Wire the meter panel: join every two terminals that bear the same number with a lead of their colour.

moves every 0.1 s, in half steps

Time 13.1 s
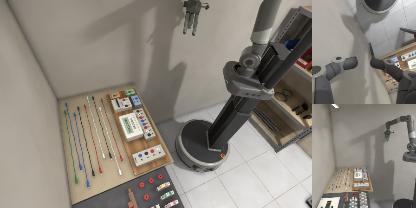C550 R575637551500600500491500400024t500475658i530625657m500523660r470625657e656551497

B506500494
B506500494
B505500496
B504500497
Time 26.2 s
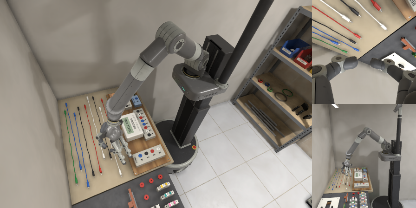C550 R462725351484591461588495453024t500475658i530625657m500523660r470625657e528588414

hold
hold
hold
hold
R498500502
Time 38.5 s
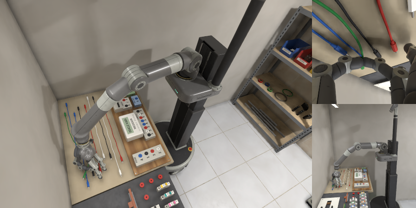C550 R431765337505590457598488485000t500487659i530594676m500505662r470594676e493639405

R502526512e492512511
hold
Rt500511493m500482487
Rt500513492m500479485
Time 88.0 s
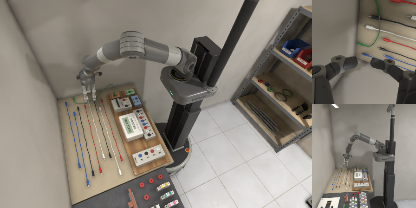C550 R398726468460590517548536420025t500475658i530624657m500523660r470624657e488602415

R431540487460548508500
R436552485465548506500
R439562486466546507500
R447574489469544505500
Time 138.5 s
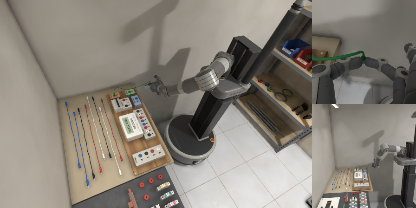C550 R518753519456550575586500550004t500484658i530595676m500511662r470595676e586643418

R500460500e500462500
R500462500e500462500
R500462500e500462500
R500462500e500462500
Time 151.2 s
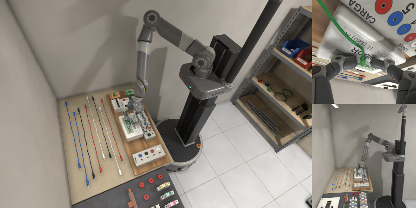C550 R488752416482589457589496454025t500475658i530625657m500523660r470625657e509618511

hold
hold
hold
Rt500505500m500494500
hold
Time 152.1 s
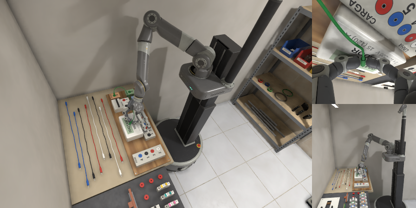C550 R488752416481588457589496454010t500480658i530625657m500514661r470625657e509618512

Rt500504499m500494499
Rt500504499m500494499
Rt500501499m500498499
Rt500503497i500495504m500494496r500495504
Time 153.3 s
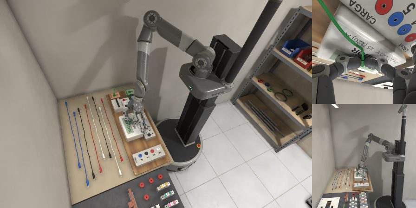C550 R488752416481588457589496454004t500482658i530607670m500510661r470606670e509618512

R500498500i500492505r500492504
R500494500i500492504r500491504
R500488500
R500484500
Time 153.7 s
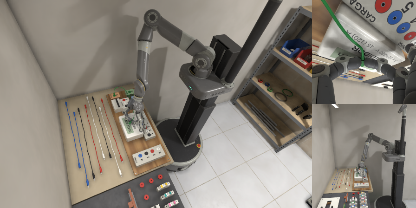C550 R488751416481588457589496454004t500482658i530597675m500510661r470596675e510617511

R500480500i500497501
R500480500
R500484500
hold
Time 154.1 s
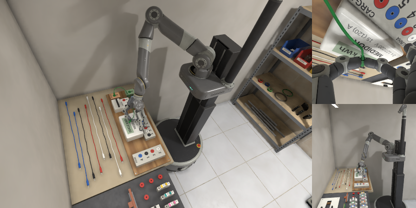C550 R488747416481588457589496454004t500482658i530594676m500510661r470595676e511612510

R500498500
hold
hold
hold
R496486514500498502500t500506497i500502499m500490494r500502500
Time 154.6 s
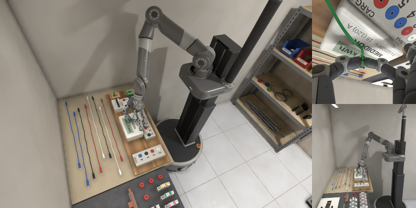C550 R488746416481588457589496454004t500482658i530594676m500510661r470595676e511611510

R491474529504494503500t500508496m500487492r500501500
R487474547515484508500i500501500
R481480556526474516500t500510495m500485491r500499501
R477484567534468517500r500499501
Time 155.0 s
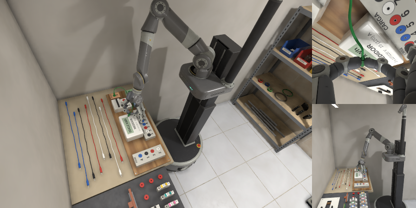C550 R485741425479591464593507465004t500483658i530596676m500510661r470596676e517596502

R476486577536464518500t500511494i500499500m500482489
R473486581538464518500t500513492m500479486
R475490583540466516500t500514491m500477484r500499500
R473494583541468512500t500516490m500475482
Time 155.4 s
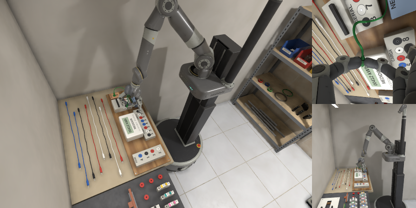C550 R478738446473595487596527500004t500483658i530595676m500510661r470595677e525582483

R475496585541468512500t500518489m500472480
R475496585543468513500
R478500588543470511500m500472479
R479502586545474509500
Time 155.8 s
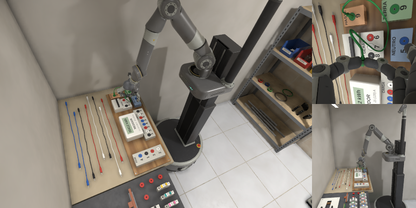C550 R472738466466593509590530532004t500483659i530595676m500510661r470595676e527580473

R481504586547476509500
R481504584547476509500
R483506586549476510500
R487508585553480512500
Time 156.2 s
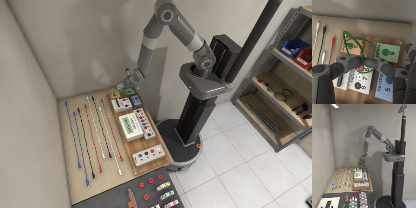C550 R468738486455583534580520557004t500483659i530595676m500510661r470595676e523584467

R492512580556482515500
R502516565558486517500
R512520552557490521500
R524526528547492522500
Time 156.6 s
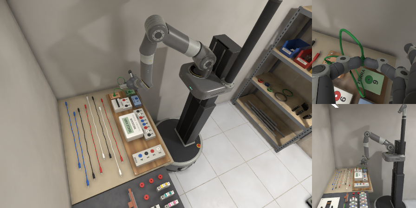C550 R468741500442557558572503570004t500483659i530595676m500510661r470595676e514600453

R539534498533494519500t500519488m500471479
R541536482520498513500
R532534479e495558457
R517524484t500518489i500499501m500473481r500499500
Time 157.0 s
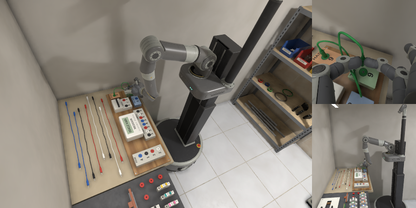C550 R475748497437545563570500571003t500483659i530595676m500510662r470594676e511618438

Rt500515491i500496502m500477485r500497501
R502504498t500511493i500494502m500482489r500495502
Rt500510494i500497501m500484490r500498501
Ri500501500r500501500
Ri500503499
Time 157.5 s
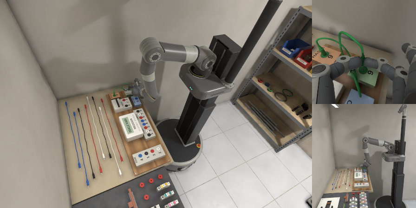C550 R476748496437545563570499571004t500483659i530592677m500510662r470592677e511620437

R502500500
R506502499i500502499r500501499
R509506497
R507508497
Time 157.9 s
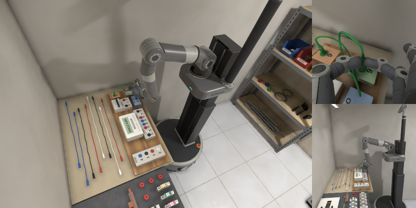C550 R477749496437545563570499571004t500483659i530594677m500510662r470593677e511621437

R502506498
R500506500
R500508502
R500506502
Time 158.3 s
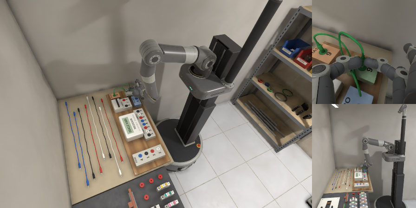C550 R477751496437545563570499571004t500483659i530594676m500510662r470593676e510623436

R498504502
hold
R500502502
R500504500
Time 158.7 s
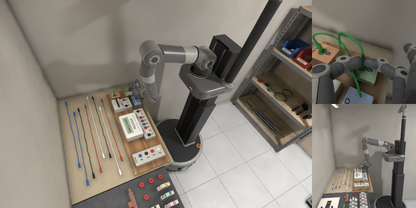C550 R477751496437545563570499571004t500483659i530594676m500510662r470594676e510623436

hold
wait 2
R500502502
hold
R500504500
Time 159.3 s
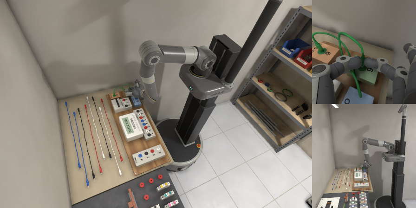C550 R477752496437545563570500571004t500483659i530594676m500510662r470594676e510624436

R500504500
hold
hold
hold
R500502500
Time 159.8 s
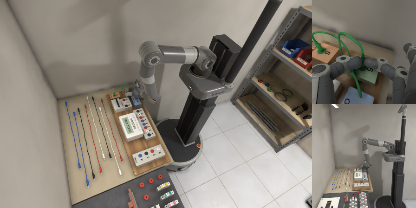C550 R477752496437545563570500571004t500483659i530594676m500510662r470594676e510624436

R500504500
hold
R500504500t500511493m500482489r500501500
Rt500513492m500480487
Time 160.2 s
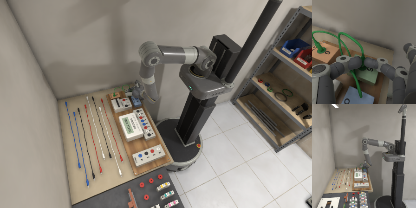C550 R477753496437545563570500571004t500483659i530594676m500510662r470594676e510625436

R500504500t500515491m500477485
Rt500516490m500475483
R500504500t500518488m500472480
R500504500t500519487m500470478
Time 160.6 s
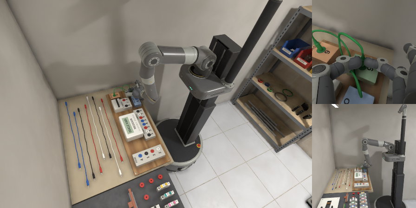C550 R477754496437545563570500571003t500483659i530594676m500510662r470595676e510626436

R500504500
R500504500
hold
hold
Rt500518488i500504498m500473480r500503499
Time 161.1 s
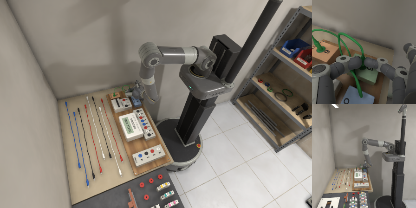C550 R477754496437545563570500571003t500483659i530594676m500510662r470595676e509626436

R500500502t500509493i500514493m500486489r500514492
R497494504t500499498i500521488m500503496r500524486
R495488505502500502500t500495499i500522486m500509499r500521487
R493484505503500505500i500517487m500510500r500515488
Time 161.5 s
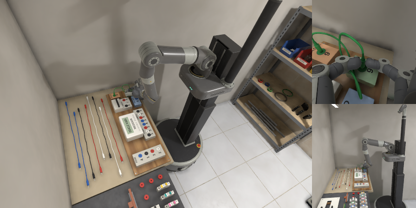C550 R476753497436544563570500571007t500482658i530614665m500513659r470617664e510625436

R495486505503500505500i500511491m500507501
Rr500505496
Ri500502498
hold
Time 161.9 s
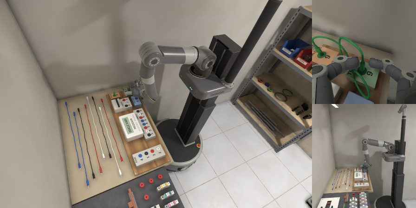C550 R476751498436542564570500571018t500479658i530624657m500520660r470622660e510625435

Rm500499500r500504496
hold
Rr500504497
Rr500505496
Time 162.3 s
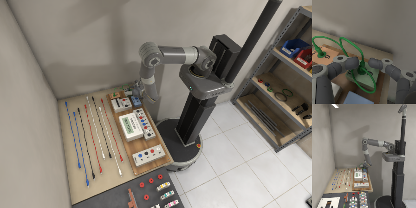C550 R476751498436542564570500571017t500478658i530624657m500519660r470623658e510625435

Rt500504500m500496500r500502498
Rt500505500m500495500
Rt500505500m500495500
Rt500504500m500495500r500502498
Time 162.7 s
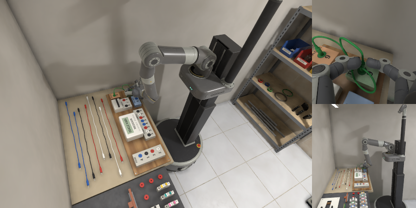C550 R476751498436542564570500571008t500483658i530624657m500514660r470622660e510625435

Rt500504500m500495500
Rt500504500m500495500
Rt500504500m500495500
Rt500502498i500499502m500496497r500502498
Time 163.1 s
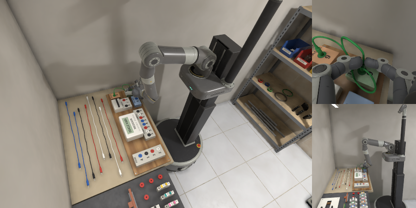C550 R476751498435542564570500571002t500485659i530624657m500511661r470622660e510625435

Rt500506496i500496504m500490494r500498501
Rt500509494i500493506m500486491r500494505
R500500500i500493506m500486493r500493506
Ri500492506r500494504
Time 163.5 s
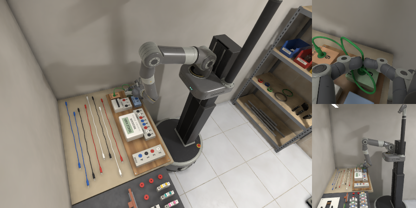C550 R475751498435542564570500571000t500485659i530619662m500509660r470614666e510625435

Ri500492506m500488493r500495503
Rt500508495i500492506m500489494r500495503
Rt500507496i500492505m500491496r500492505
R500506500t500505497i500492505m500494497r500492505
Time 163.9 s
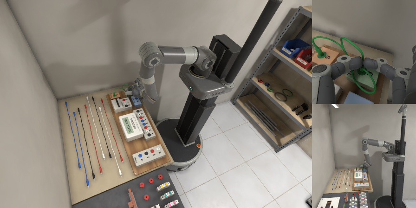C550 R475751498435542564570500571000t500485659i530607670m500509660r470605671e510625435

R500514500i500493504
R500518498t500506496i500493504m500493496
R500522498t500507496m500492496e493518503
R500524500i500496502m500490496r500499500e491518507
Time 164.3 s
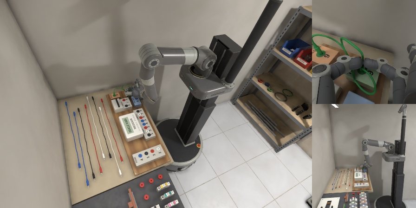C550 R475752498435541564570500571000t500485658i530600674m500509659r470601674e509627435

R500526500t500508496i500497501m500489496
Rt500509495m500488495r500498501
Ri500497501m500488495r500497501
Ri500497501
Rr500497501
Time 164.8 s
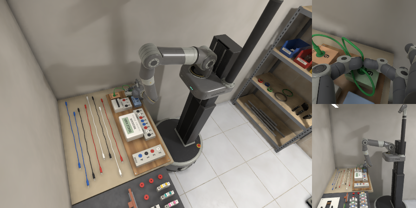C550 R475753498435541564570500571000t500485658i530595676m500509658r470597675e509628436

R500524498r500498501
R500512500t500504497i500508496m500494498r500506497
R500500500t500496499i500520489m500505500r500517490
R498498500t500490501i500522487m500513502r500517490
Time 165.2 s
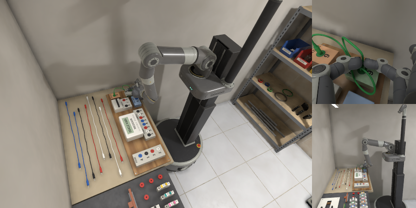C550 R475752498436542564570500571002t500484658i530604672m500509658r470604672e509626436

R500496498t500490501i500519487m500515502r500516489
R511490483t500493500i500513490r500514489
R524486465m500504500
R533478446r500506495
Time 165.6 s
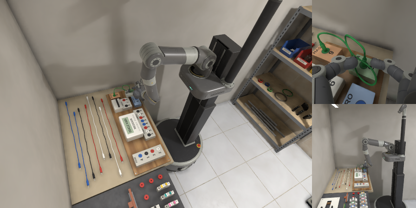C550 R479750493436542564570500571025t500475658i530624658m500523660r470623658e511624433

R537472429e532468461
R536466414498500500500e540458462
R529466407494496499500e544450464
R519468406484488498500e538436488
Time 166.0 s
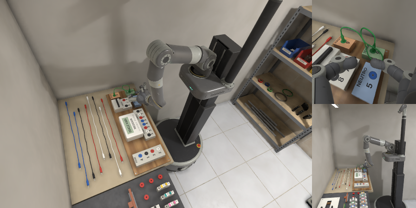C550 R486743473434545560568503573025t500475658i530624658m500523660r470625657e520615424

R510470408473480494500e527424520
R502474411465476492500e520418542
R498476411461478490500e518422553
R494478408459482488500
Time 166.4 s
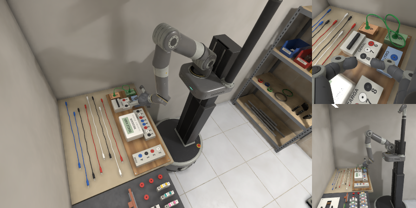C550 R487738455430560538558517580025t500475658i530624658m500523660r470625657e526598432

R490480407459484488500
R486482409460486486500
R484484408458490483500
R482484408458494481500
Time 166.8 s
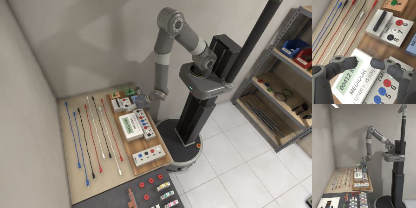C550 R484733430436576508554538576025t500475658i530624658m500523660r470625657e529585444

R480484406461496478500
R480484406463498476500
R478486406464502474500
R476488407466506470500
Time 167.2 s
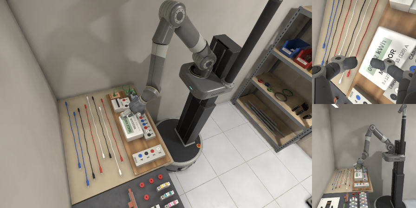C550 R480730409450586487562546563025t500475658i530624658m500523660r470625657e531580453

R477488413468506469500
R484490433477504476500
R488496460486504486500
R490496470490504488500
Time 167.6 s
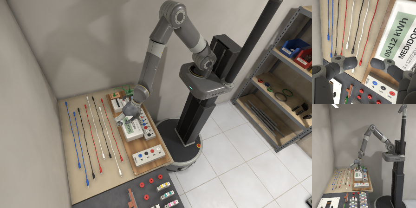C550 R478729396462590476571544554025t500475658i530624658m500523660r470625657e531580451

R492498474492502489500
R492498472492502489500
R492498470492504489500
R491496468492504489500e540504425
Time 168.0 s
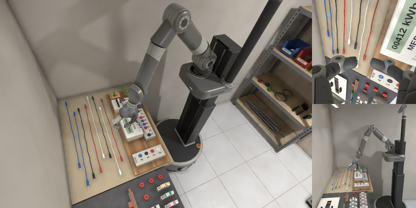C550 R476729389471591471577540549025t500475658i530624658m500523660r470625657e535580442

R491494464492504487500
R492494462492506485500
R491496466492506485500
R489498468492506485500
